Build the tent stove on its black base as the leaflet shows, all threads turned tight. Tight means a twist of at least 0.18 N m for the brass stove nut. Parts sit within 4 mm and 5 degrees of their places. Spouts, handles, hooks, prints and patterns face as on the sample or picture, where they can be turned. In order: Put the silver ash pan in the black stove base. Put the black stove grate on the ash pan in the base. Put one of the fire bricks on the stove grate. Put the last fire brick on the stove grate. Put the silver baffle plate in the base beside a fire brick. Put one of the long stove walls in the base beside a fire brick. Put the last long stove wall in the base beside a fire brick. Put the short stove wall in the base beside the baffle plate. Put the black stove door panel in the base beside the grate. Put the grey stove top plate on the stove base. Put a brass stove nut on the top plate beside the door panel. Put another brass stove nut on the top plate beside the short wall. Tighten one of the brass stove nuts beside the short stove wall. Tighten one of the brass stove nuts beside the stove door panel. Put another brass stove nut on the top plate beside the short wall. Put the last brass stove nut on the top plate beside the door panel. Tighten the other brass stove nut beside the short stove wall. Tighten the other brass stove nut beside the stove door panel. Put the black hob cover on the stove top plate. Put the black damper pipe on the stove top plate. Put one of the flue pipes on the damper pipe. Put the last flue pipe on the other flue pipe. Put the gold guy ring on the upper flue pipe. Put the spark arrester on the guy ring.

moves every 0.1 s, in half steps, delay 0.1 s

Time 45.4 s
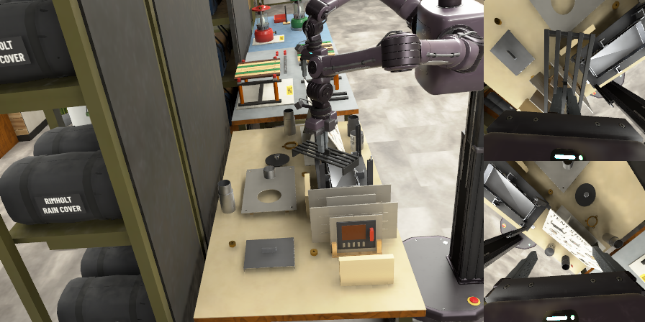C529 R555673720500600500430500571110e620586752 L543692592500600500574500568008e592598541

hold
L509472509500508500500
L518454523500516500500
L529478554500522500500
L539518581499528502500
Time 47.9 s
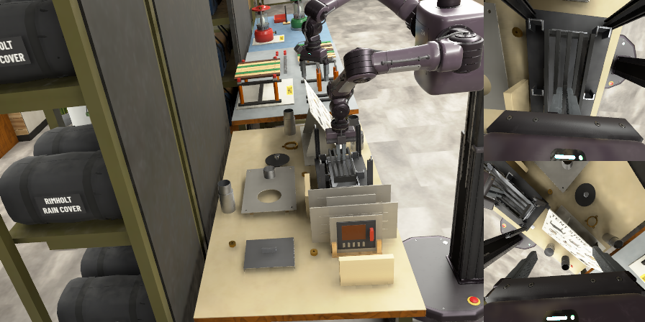C529 R554673721500600500430500571110e620587752 L567733646500600500600500494008e576619587

hold
hold
L503498499
L503504499
L503512497
L503518497
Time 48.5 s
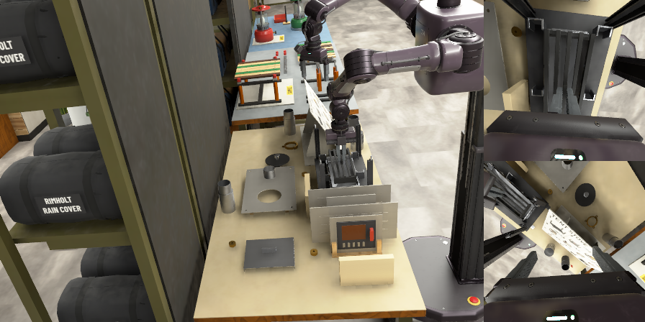C529 R554673721500600500430500571110e620587752 L567734646500600500600500494008e576620587

L503520497500502500500
L501516498
L501512498
L503512497
L503506497
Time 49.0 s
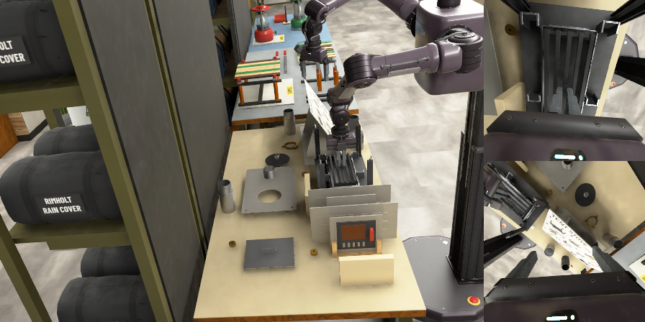C529 R554673721500600500430500571110e620587752 L567740646500600500600500493008e577624588

hold
hold
hold
L501498498500500500518
hold
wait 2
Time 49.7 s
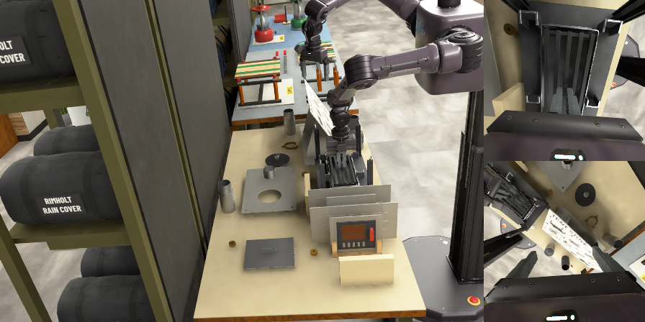C529 R554673721500600500430500571110e620587752 L567741646500600500600500493008e577625588

hold
hold
hold
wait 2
L503478497
L500460496500500500507e497472497
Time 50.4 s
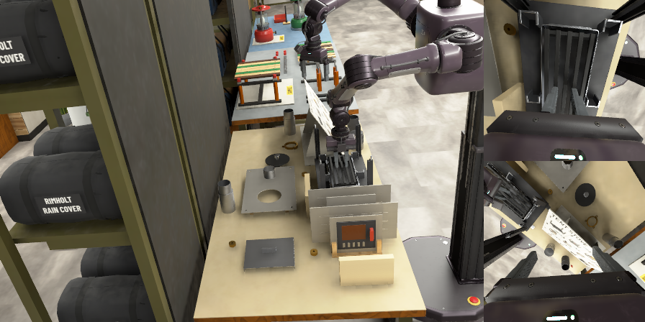C529 R554673721500600500430500571110e620587752 L567741646500600500600500493026e577625588

L482454486497500501500e499466493
L462460472496500500500e500470491
L438476457493502501500
L418492444493502501500
L410500436491500500500
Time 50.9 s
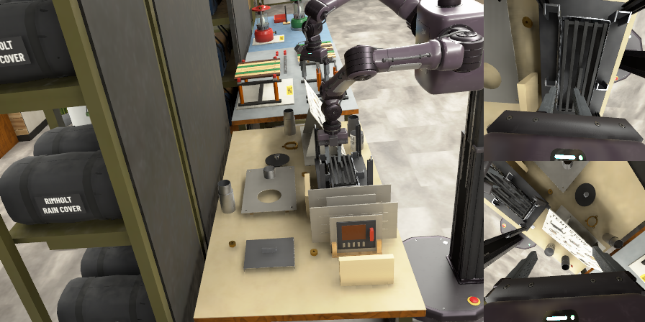C529 R555673721500600500430500571110e620586752 L556731639499600496600500492033e576617586

L409504438491502500500e499520506
L416508443491502500500e503536508
L427512448492502503500e502544510
L449520462495502502500e504548515
L469526475495500502500e506542527
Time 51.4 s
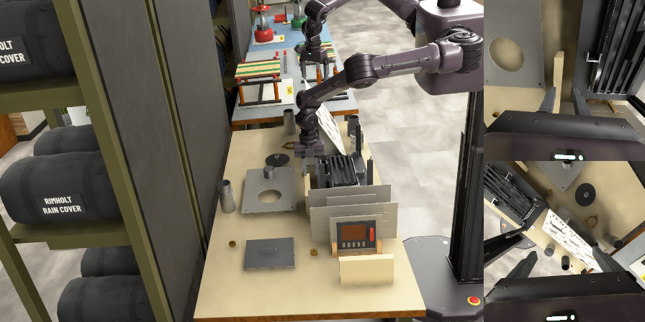C529 R554673721500600500430500571110e620587752 L533734623499599488600500491033e576623585

L490520487
hold
hold
hold
L502498496
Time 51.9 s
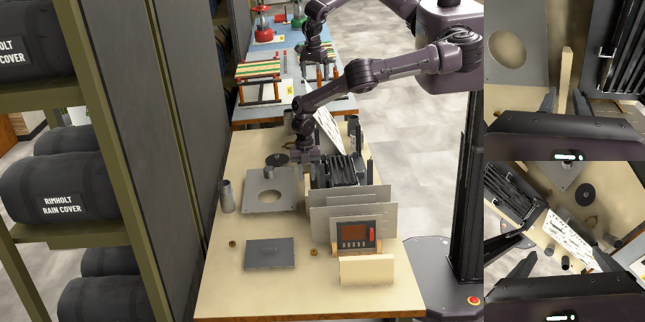C529 R554673721500600500430500571110e620587752 L530737621498599486600500491033e577628588

hold
L502508496
L502522496
L502534495500502500500
L501540492e509544519
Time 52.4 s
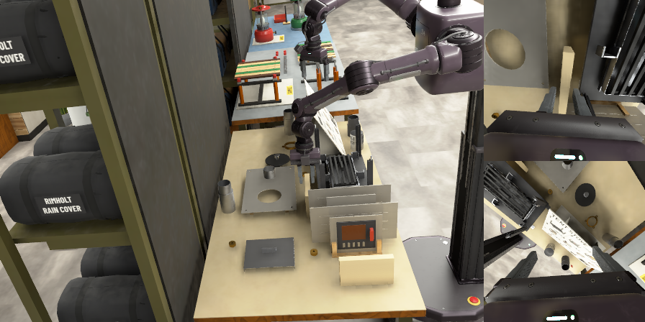C529 R554673721500600500430500571110e620587752 L530741621498599486600500491033e577630589

L503538493e511544516
L504530491
L503518493
L503508497
hold
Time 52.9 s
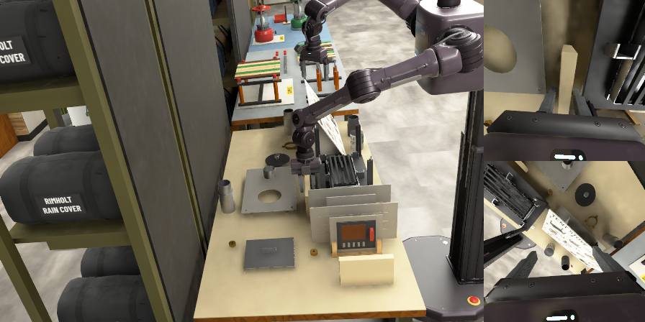C529 R554673721500600500430500571110e620587752 L530749619499599486600500490033e579638591

hold
L503496497500500500467
hold
L503498497
hold
hold
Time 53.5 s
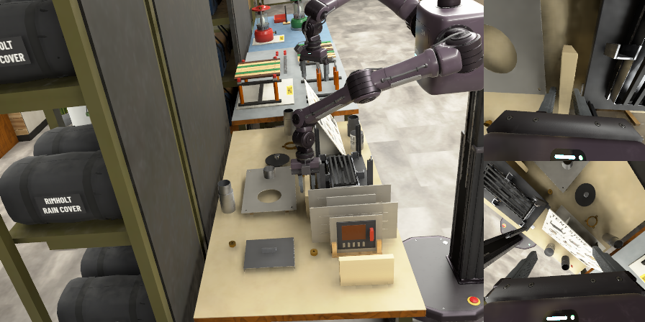C529 R554673721500600500430500571110e620587752 L530750620499599486600500490033e579638591

hold
hold
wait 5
L505498498
hold
hold
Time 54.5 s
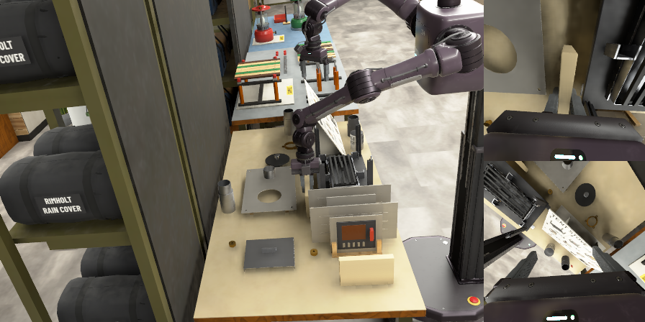C529 R554673721500600500430500571110e620587752 L530750620498599486600500490020e579638591

L504476500
L505450504
L503420508
L506398511500498500500
L508384517
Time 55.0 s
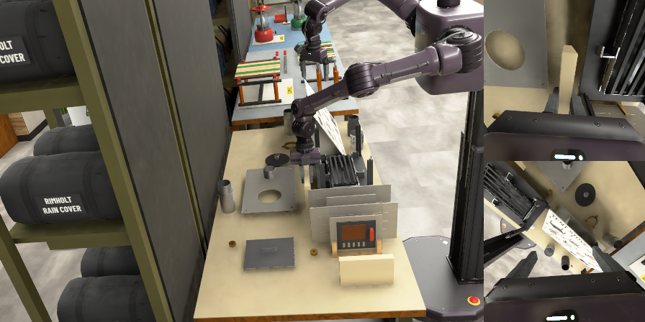C529 R554673721500600500430500571110e620587752 L530737621498599486600500490020e578631587

L510382522
L514386528501498498500e499432506
L520398535e503428519
L528432545e504452535
L536470557e506472546
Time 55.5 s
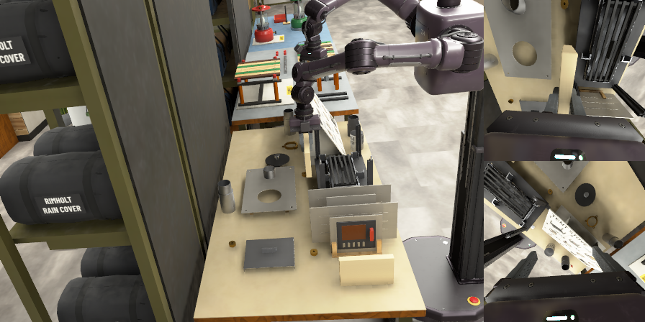C529 R554673721500600500430500571110e620587752 L533707630499599486600500492020e577612585

L548510569500498500500e505500557
L557532580e507524569
L559546583
L554546576
L540546553
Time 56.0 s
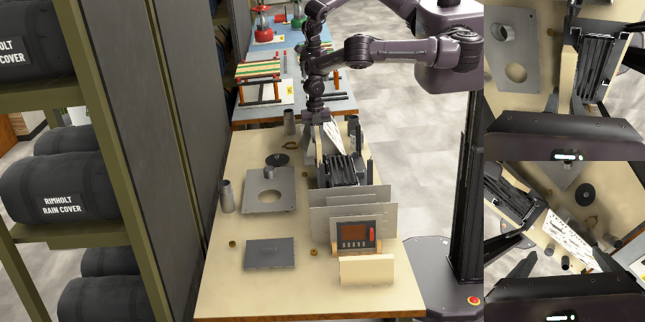C529 R554673721500600500430500571110e620586752 L547714651499599486600500493020e578612599

L525542528
L511524509
hold
L502496496500498500500
hold
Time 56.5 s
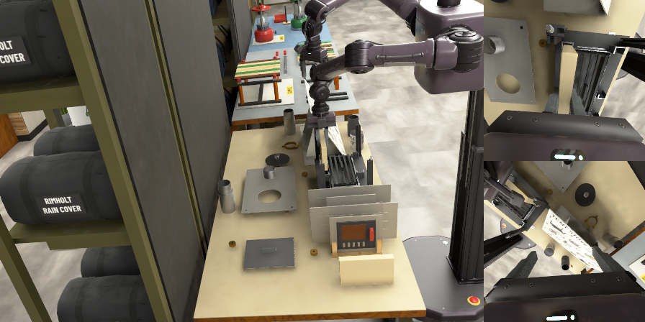C529 R554673721500600500430500571110e620586752 L551722658499599486600500493020e580619607

hold
L503502499
L501506498
L502512496
L503516497
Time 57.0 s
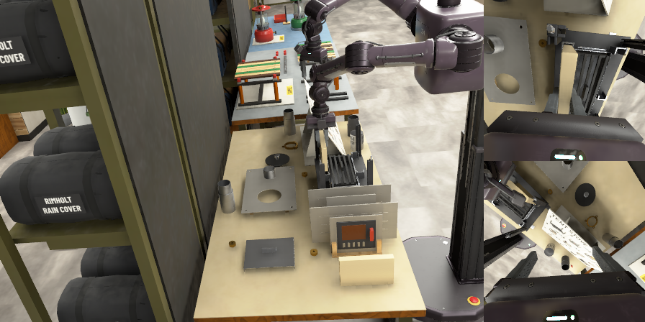C529 R554673721500600500430500571110e620586752 L551723658499599486600500494020e581620608

L503518497
L503516497
L501508498
L501500498
hold
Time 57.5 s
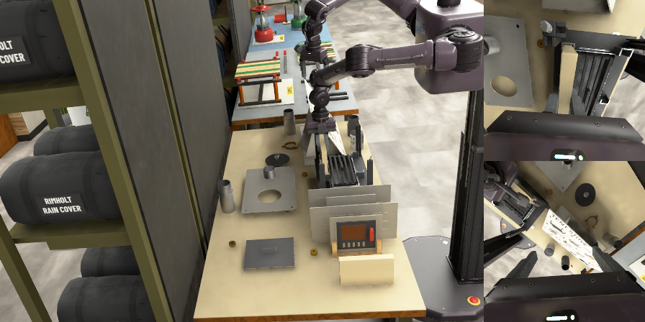C529 R554673721500600500430500571110e620586752 L551727658499599486600500494020e581623609

hold
L503510497
L503524497
L503526497
L503520497
L503510497
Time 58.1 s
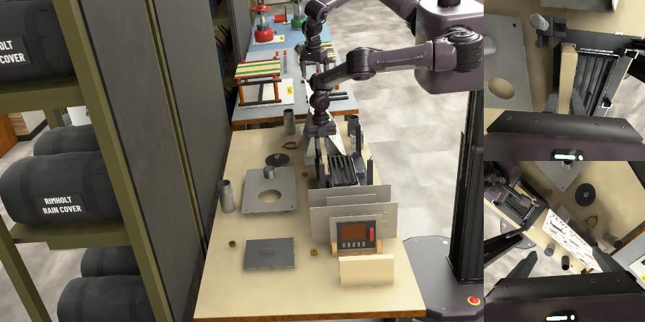C529 R554673721500600500430500571110e620586752 L551732658499599486600500494020e582626610

L503502497502502501500
hold
hold
L501500498500500500520
hold
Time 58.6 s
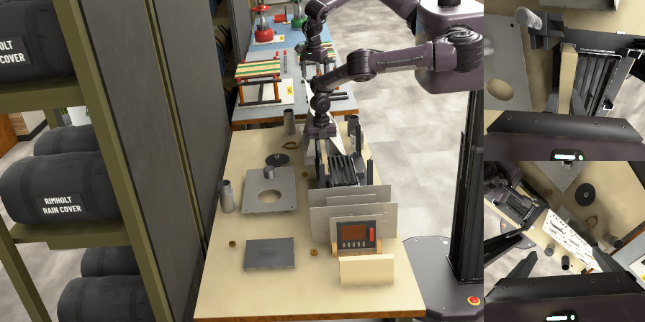C529 R555673721500600500430500571110e620586752 L551734658499599486600500493020e582627610

hold
hold
hold
hold
hold
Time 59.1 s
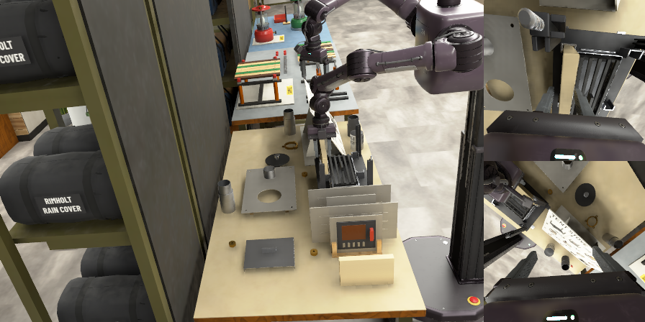C529 R554673721500600500430500571110e620586752 L551734658499599486600500493040e582628611

hold
hold
hold
L502474496
L504446495500498500510
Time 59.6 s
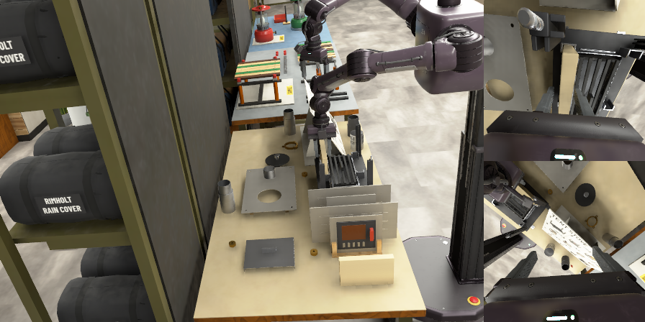C529 R554673721500600500430500571110e620586752 L551734658499599486600500493040e582628611

L506428487502494501500e487448475
L510424472502488501500e482448457
L522436435503478503500e480452421
Re495496496 L533456401503470503500e482450393
L536476385503466503500e492462380
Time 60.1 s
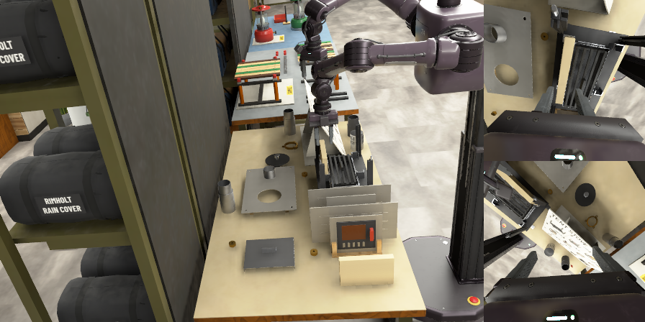C529 R554673721500600500430500571110e620586752 L553717651499599487600502503049e578614597

L539490377504466502500e502484376
L537494381504466502500
L540502380501466503500
L536504380503466503500
L532504379504466502500
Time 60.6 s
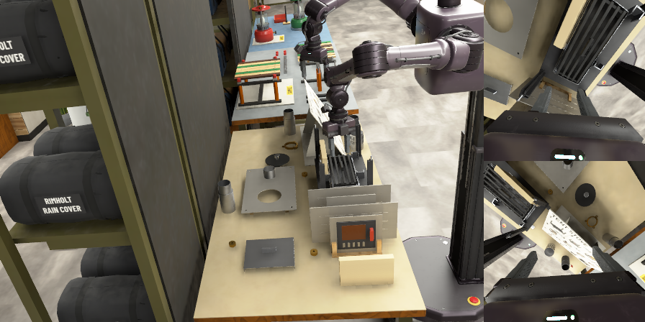C529 R554673721500600500430500571110e620586752 L563713618499599490593505535050e580609562

L526506376502466501500
L520506375502466501500
L514504375504466502500
L509504375503466503500
L503504374501466503500
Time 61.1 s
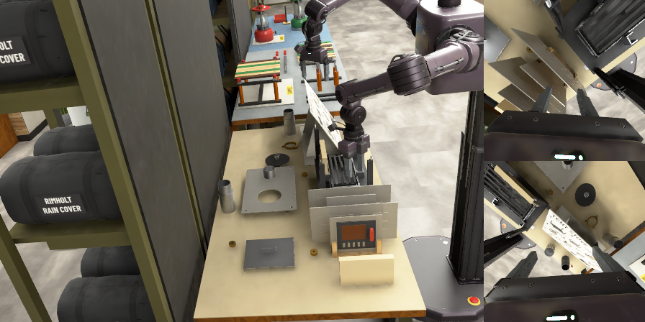C529 R554673720500600500430500571110e620586752 L569715584500600494577504564050e599611530

L498504377502466501500e582508442
L493504379502466501500e578512453
L486506378502466501500e566516466
L484508377502466501500
L483512381502466501500
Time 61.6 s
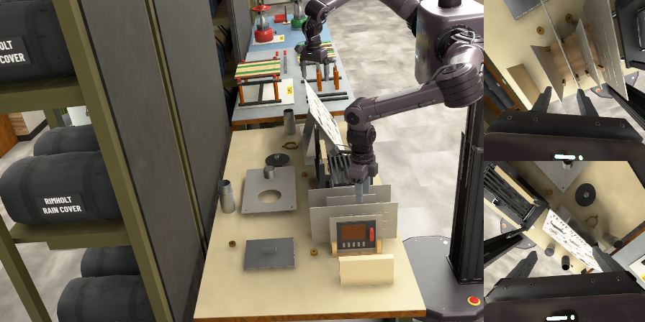C529 R554673720500600500430500571110e620586752 L568717549500600496551503586050e623615514

L482522383502468501500
L482534387501468503500
L485554400502466501500
L489568421502468501500
L492568453501474503500
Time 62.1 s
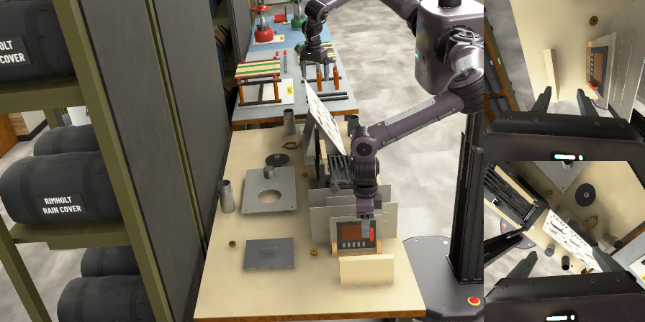C529 R554673720500600500430500571110e620586752 L563726517501600499521500598050e627619512

L498558479499482502500
L502532496500492500500
hold
hold
hold
